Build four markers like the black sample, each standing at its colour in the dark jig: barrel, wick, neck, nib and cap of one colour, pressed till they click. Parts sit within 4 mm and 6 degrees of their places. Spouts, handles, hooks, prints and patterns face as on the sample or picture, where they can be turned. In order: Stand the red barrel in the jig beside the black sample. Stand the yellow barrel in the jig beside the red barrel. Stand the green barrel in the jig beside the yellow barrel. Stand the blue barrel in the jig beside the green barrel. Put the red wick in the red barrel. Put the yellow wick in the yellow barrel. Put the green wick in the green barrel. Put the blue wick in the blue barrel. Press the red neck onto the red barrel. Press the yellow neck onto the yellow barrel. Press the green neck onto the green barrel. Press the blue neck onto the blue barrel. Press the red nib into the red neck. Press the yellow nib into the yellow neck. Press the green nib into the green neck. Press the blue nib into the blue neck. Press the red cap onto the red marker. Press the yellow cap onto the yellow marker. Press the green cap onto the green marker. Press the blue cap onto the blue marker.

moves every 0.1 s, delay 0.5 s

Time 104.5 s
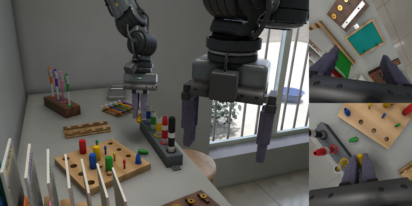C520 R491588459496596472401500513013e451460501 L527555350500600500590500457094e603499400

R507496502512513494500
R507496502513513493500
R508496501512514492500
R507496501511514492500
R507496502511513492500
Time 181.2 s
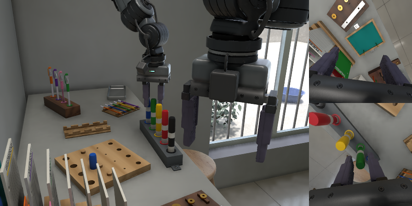C520 R501584473500600500402500519034e455460510 L527555350500600500590500457094e603499400

R474494463
R471502460
R471507460
R471509460
R471511460e505521484
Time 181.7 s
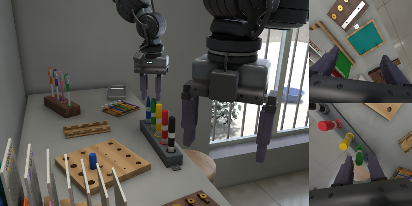C520 R498576469500600500402500519034e452456509 L527555350500600500590500457094e603499400

R471512460
R472514462
R472515461
R473518463
R476521466
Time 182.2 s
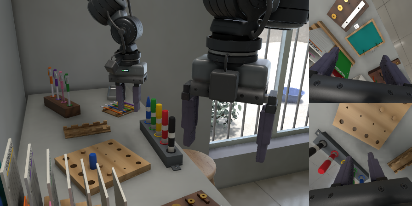C520 R482578447500600500402500519034e451461501 L527555350500600500590500457094e603499400

R482522475
R489520485
R495512494
hold
hold
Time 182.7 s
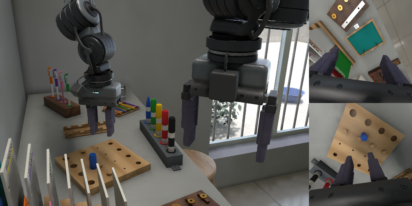C520 R467587426500600500402500519034e454473488 L527555350500600500590500457094e603499400

hold
R500512500
R499522500
R501521500
R500514500
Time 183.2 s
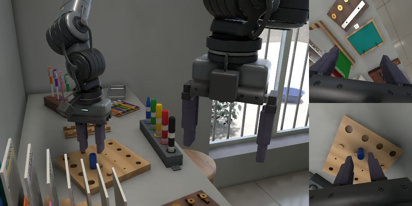C520 R463594420500600500402500519034e458478480 L527555350500600500590500457094e603499400

R499507500
R500502500
hold
R500500500500500500466
hold
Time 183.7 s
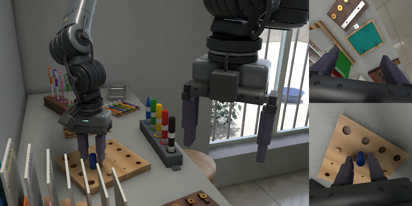C520 R463602420500600500402500519034e460481478 L527555350500600500590500457094e603499400

hold
hold
hold
hold
R500499500
R500491500
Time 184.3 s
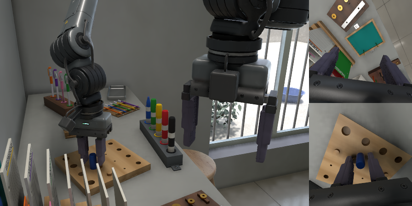C520 R463603420500600500402500519034e461482477 L527555350500600500590500457094e603499400

R501481502
R507474514
R515472529
R522476541
R525481546
R526484547
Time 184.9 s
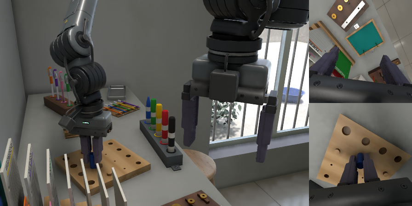C520 R463601420500600500402500519018e460482478 L527555350500600500590500457094e603499400

R526485548
R525485547
R525485547
R525484547
R524484547
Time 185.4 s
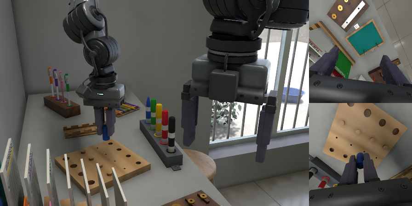C520 R470589434500600500402500519018e454470493 L527555350500600500590500457094e603499400

R524485547
R523486546
R520493538
R514500527
R508502514
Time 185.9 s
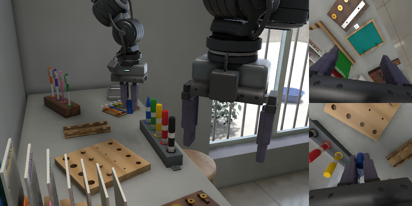C520 R485579462500600500402500519018e450455506 L527555350500600500590500457094e603499400

hold
hold
hold
R500500500
hold
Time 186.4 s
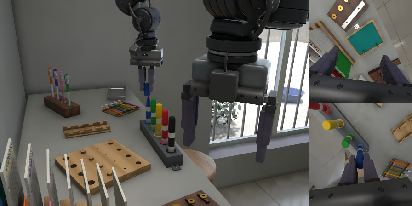C520 R496574484500600500402500519018e450447512 L527555350500600500590500457094e603499400

R500501500
R500502500
R500506500
R500510500
R500514500
R500519500
R500520500
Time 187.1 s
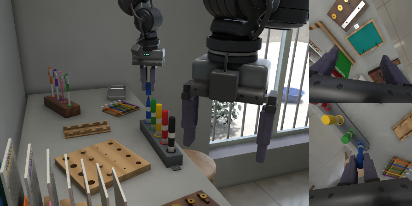C520 R497574485500600500402500519018e450447512 L527555350500600500590500457094e603499400

R501516500
R500510500
hold
hold
hold
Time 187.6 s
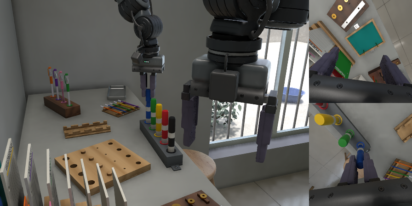C520 R497581485500600500402500519018e452452513 L527555350500600500590500457094e603499400

R500503500500501500510
R500500500500501500513
hold
R500500500
hold
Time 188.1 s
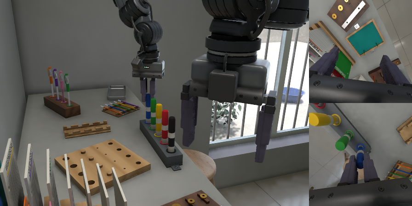C520 R497584485500600500402500519018e454454513 L527555350500600500590500457094e603499400

R500497500500500500540
R500485500500500500540
R500471500500500500540
R500459500500500500535
R500453500
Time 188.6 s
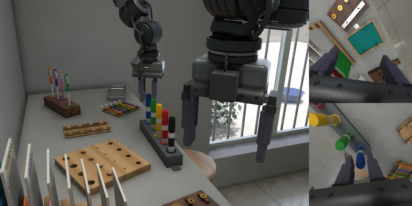C520 R497584485500600500402500520031e454454513 L527555350500600500590500457094e603500400

R500457500
R500465500
R500481500
R500494500
hold
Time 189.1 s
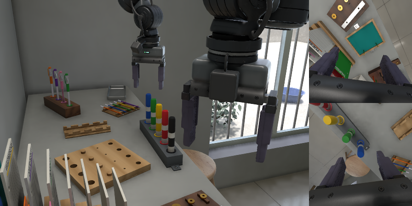C520 R497572485500600500402500520071e449445512 L527555350500600500590500457094e603499400

hold
hold
hold
hold
hold
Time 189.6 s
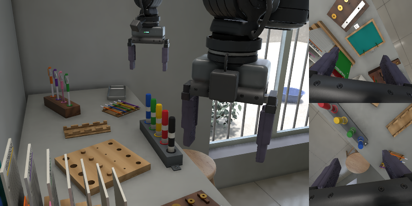C520 R497557485500600500402500520094e444432509 L527555350500600500590500457094e603499400

hold
hold
hold
hold
hold
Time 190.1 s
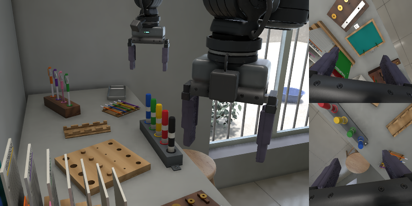C520 R497557485500600500402500520094e444432509 L527555350500600500590500457094e603499400

hold
hold
hold
hold
hold
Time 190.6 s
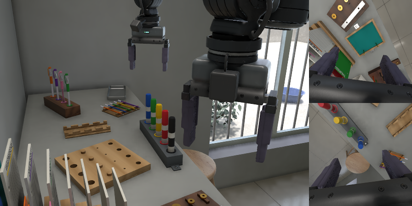C520 R497557485500600500402500520094e444432509 L527555350500600500590500457094e603499400

done
